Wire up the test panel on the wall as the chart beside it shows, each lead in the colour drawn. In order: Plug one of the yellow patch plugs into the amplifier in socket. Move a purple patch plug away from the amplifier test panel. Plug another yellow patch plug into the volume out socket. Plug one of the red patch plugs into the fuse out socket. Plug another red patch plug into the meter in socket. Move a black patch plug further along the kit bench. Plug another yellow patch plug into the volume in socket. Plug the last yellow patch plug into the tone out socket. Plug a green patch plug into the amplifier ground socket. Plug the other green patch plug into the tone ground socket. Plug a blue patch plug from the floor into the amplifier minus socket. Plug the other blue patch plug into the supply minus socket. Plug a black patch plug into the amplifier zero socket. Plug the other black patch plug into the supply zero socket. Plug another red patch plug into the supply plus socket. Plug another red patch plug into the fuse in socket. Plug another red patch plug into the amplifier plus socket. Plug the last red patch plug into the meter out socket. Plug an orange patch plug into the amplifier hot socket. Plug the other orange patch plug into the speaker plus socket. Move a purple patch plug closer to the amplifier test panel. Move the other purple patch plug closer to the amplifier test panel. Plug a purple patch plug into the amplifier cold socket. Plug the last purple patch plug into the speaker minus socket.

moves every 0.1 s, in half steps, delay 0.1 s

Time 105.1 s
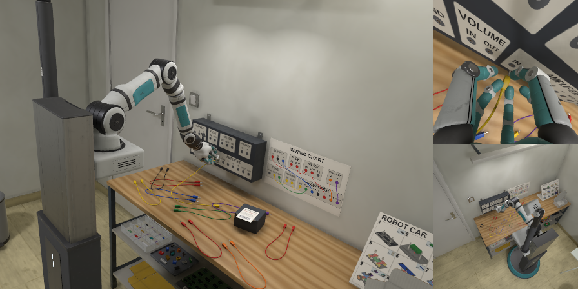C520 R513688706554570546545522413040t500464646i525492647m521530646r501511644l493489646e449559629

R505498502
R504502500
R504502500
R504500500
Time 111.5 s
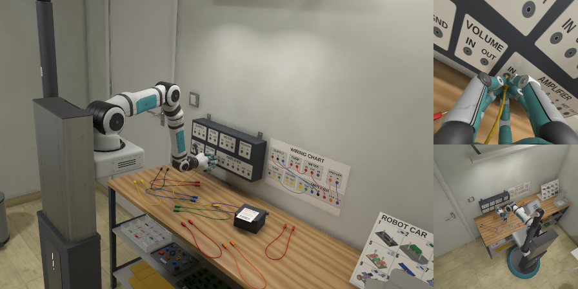C520 R515691709570517569563531429006t500488645i511498646m504509645r491508645l488497645e453584635

R518498514
R522498518
R519498516i463511464r524471466l536511466
R522498518
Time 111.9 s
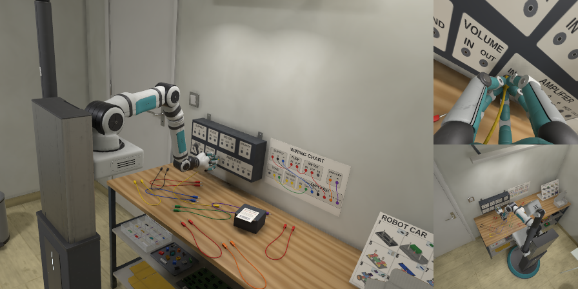C520 R516691710570517569563530429006t500488645i511498646m504509645r491508645l488497645e454585635

R522498519
hold
R522498518
hold
R521498516
R515498511
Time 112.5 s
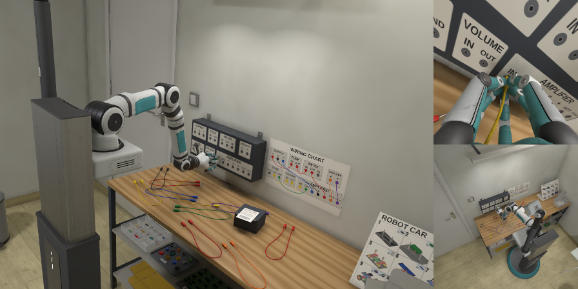C520 R516691710570517569563530429006t500489644i511498645m504509645r491507645l488497645e454585635

R508498505
R502498499
R498498494
R497498493
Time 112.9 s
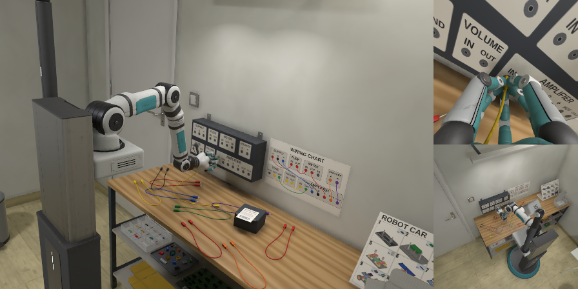C520 R516691710570517569563531429006t500489644i511498645m504509645r491507645l488497645e454584635

hold
hold
hold
R499498496t500514491i479506485m488482485r514484485l521507485
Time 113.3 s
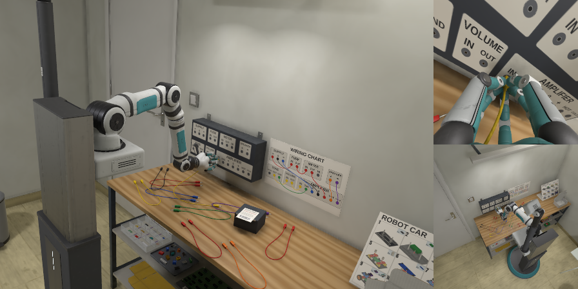C520 R516691710570517569563531429006t500489644i511498645m504509645r491507645l489497645e454584635

R500498496t500500499i499500500m500499500r501500500l501500500
Rt500499500i501500500m501500500r500501500l499500500
R498498494
R485498484t500500499i500500499m500500499r500500499l500500499
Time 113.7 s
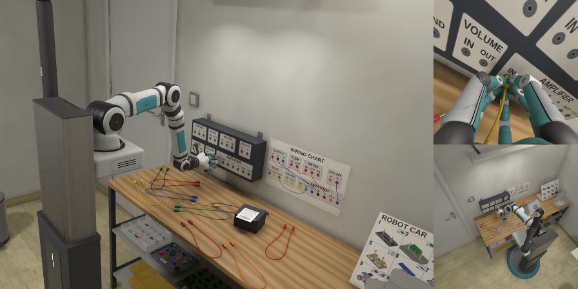C520 R516691709570517569563531429011t500486645i513497646m505511646r489509646l486496646e454584635

R469496469t500500499i500500499m500500499
R454488453497500503500t500496499i504499499m503504499r497503499l496499499
R445476446492500507500t500490501i509496500m508509500r495508500l492498500
R445466444486500514500t500487502i512495501m510511501r494511501l488496501
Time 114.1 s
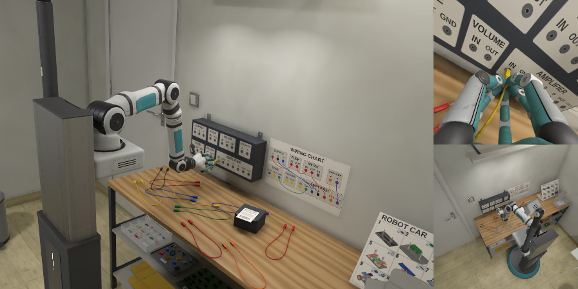C520 R508689702570520569562530428014t500484644i515497645m506512645r489511645l485495645e451576635

R448460447483500517500t500489502i511495501m509510501r495511501l488496501
R460464457487500516500m506506501r497508501l492497501
R474474471490500512500i504498501
R488486485
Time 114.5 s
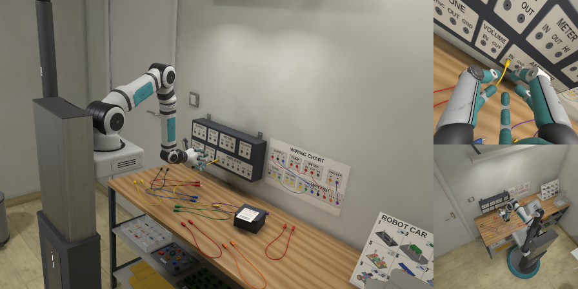C520 R498683691566535566559529425040t500471646i526492646m516523646r483522646l473491646e446559631

hold
hold
hold
hold
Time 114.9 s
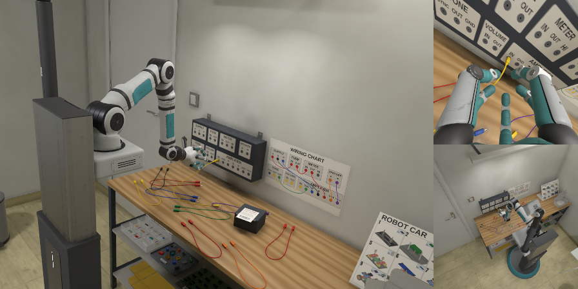C520 R497682691566537566559529425042t500471646i527491647m517523646r483523646l472491647e446558631

hold
R516500485494510500500
R532504473486522503500
R548514458480532510500
R560526445476542516500
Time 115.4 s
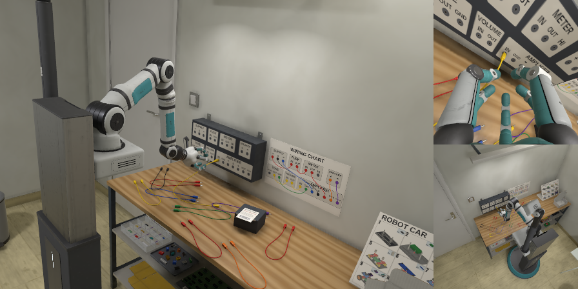C520 R502683687572543555550524417042t500471646i527491647m517523646r483523646l472491647e446557630

R566540437479548523500
R567556434482550530500
R565570435488548537500
R561578441497544537500
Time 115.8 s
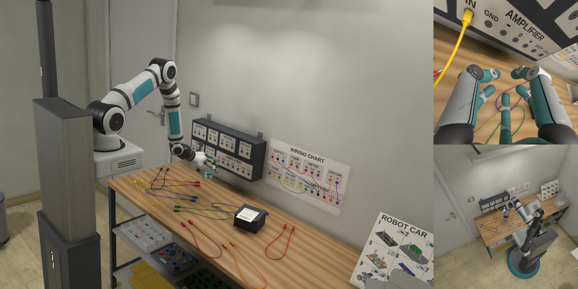C520 R517694672575564520513516402042t500471646i527491647m517523646r483523646l472491647e453560628

R550578451504538533500
R540572464505530526500
R527560475504520518500
R515550484504512511500
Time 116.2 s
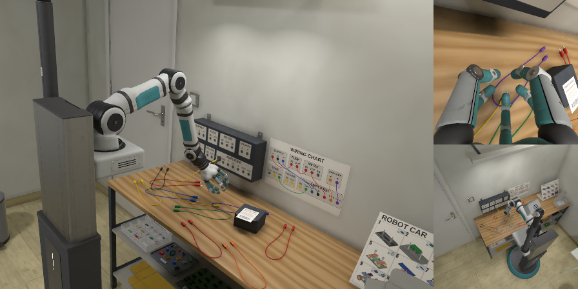C520 R528712663561579503483517403042t500471646i527491647m517523646r483523646l472491647e462572626

R507540491
R504532494
R501528497
R501524497
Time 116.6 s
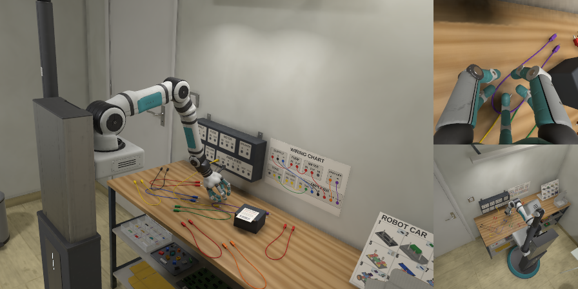C520 R529721661558581502479518404042t500471646i527491647m517523646r483523646l472491647e464579627

R503518497
R503512497
hold
Rr499501501
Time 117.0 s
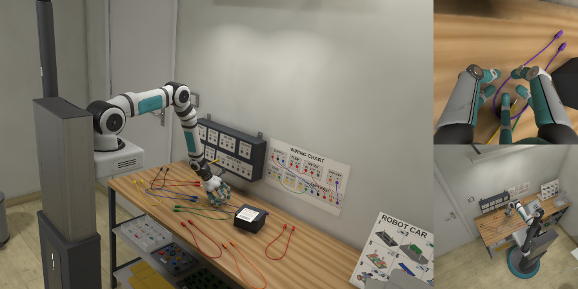C520 R530725662559581502479518404041t500471646i527491647m517523646r484523646l473491646e465582627

hold
Rl498500501
Rr498502501
Rt500492501i508497500m505507501r506491501l510504501
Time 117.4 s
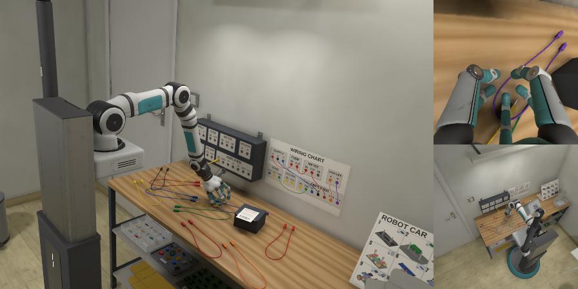C520 R530725662558581502479518404041t500471646i527491647m517523646r484523646l473491646e465582627

hold
Rt500494500
hold
Ri501500500
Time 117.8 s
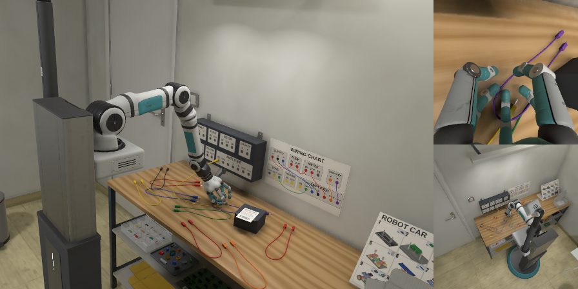C520 R530725662559581502479518404045t500464647i535489647m521529647r489515647l482494647e465582627

hold
hold
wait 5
R499500498
hold
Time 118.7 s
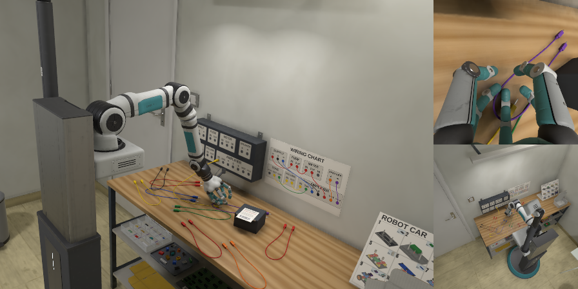C520 R530725662559581502479518404044t500464647i535489647m522530647r490514647l483495647e465582627

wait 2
Rr507491499l511503499
Rr507490498
Rr506492498l510503498
Rl505502498
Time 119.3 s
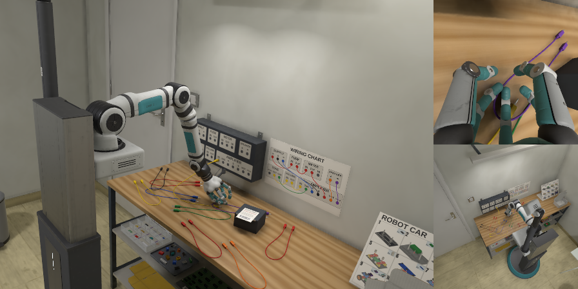C520 R530725662559581502479518404039t500464647i535489647m522530647r495508647l491496647e465582627

hold
hold
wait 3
R501486497
R501474497
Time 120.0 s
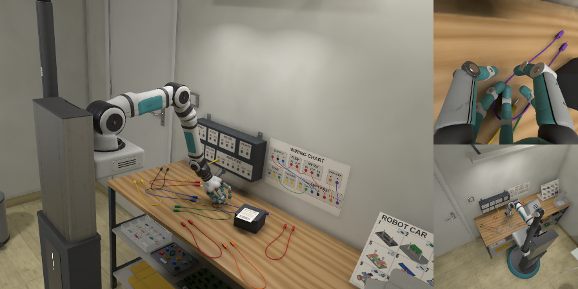C520 R530724662559581502479518404038t500464647i535489647m522530647r497508646l493495646e465581627

R499464498
R499458498
R500458500
R504462505
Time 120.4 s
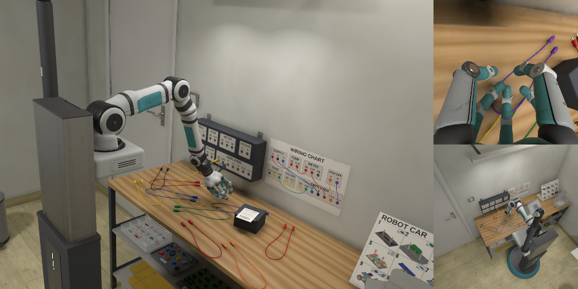C520 R530716662559581502479518404038t500464647i535489647m522530647r497508646l493495646e463574626

R508474516
R514486527
R517492534
R518494536
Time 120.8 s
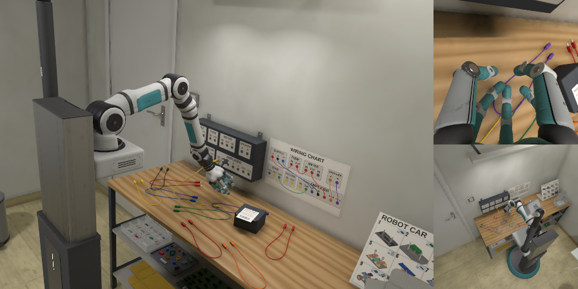C520 R533712668559581502479518404039t500464647i535489647m522530647r497508646l493495646e463574626

R518494536
R518496536
R513508529
R509520518
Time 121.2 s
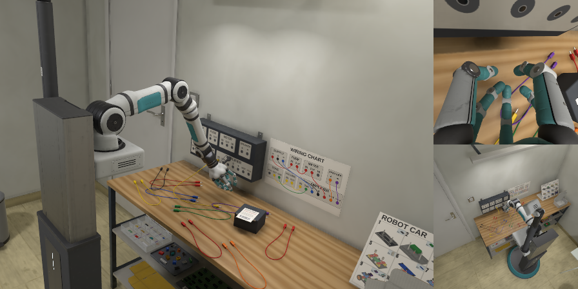C520 R536713676559581502479518404039t500464647i535489647m522530647r497508646l493495646e462579628

R505530509
R504534505
R501530502
R500520500
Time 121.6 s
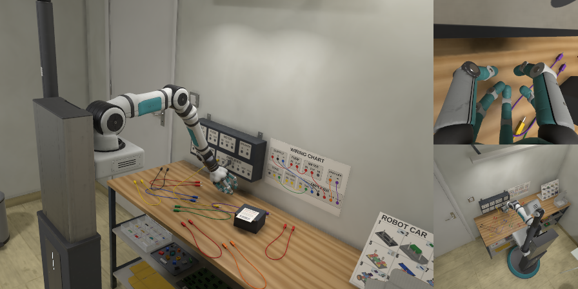C520 R537720678559581502479518404039t500464647i535489647m522530647r497508646l493495646e463587629

R499508498
R499502496
hold
hold
Rt500508500i492502500m495493500r492508501l489499501
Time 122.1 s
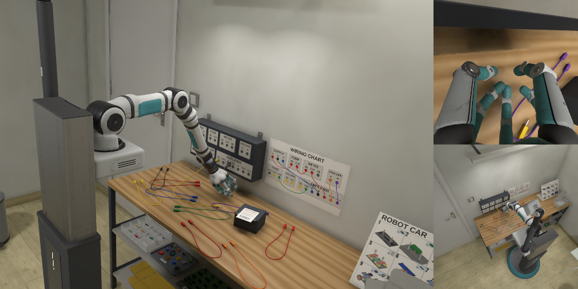C520 R537721678559581502479518404039t500464647i535489647m522530647r497508646l493495646e463588629

hold
Rr492508501l489498501
Rm498497499r493508500l489497500
Rr493509499l490497499
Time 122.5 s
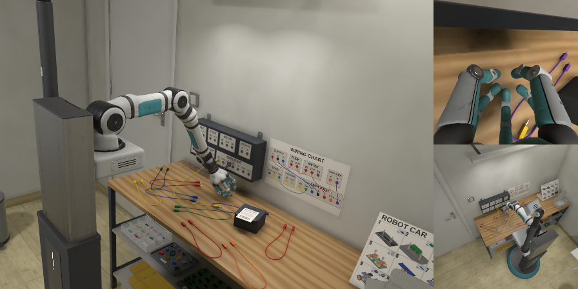C520 R537721678559581502479518404036t500472647i528491647m517524647r489516647l481494647e463588629

Rr493509500l490497500
hold
hold
Rr499501500l498499500
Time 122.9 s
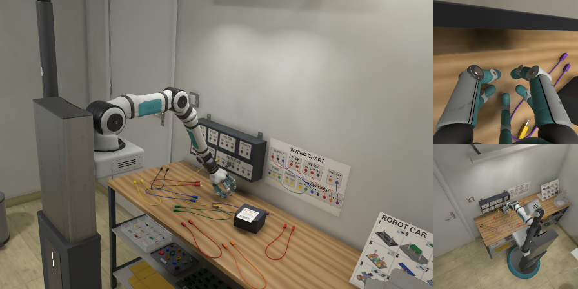C520 R537721678559581502479518404042t500472647i527491647m517523646r482525647l471491647e463588629

hold
hold
R499486496500498500500
R499476496500496500500
R497472493501490497500
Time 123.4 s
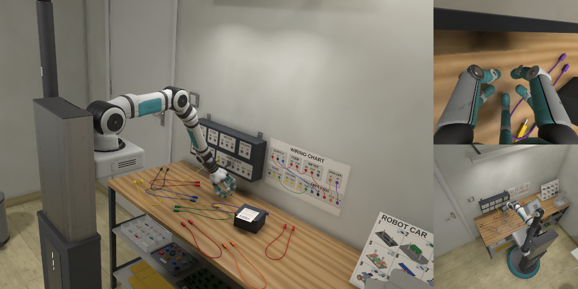C520 R537719678559581503481518404042t500472647i527491647m517523646r482525647l471490647e463585629

R493474488501482497500
R488484485498472501500
R484494480497464503500
R476502475495458508500
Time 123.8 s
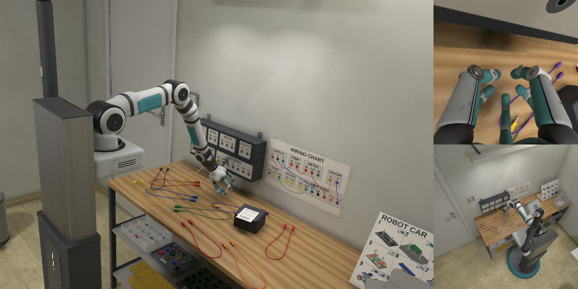C520 R535716676557581514501517401042t500472647i527491647m517523646r482525647l471490647e464578626

R469506469490454514500
R468506465486450518500
R465506464484446519500
R468506467485448516500
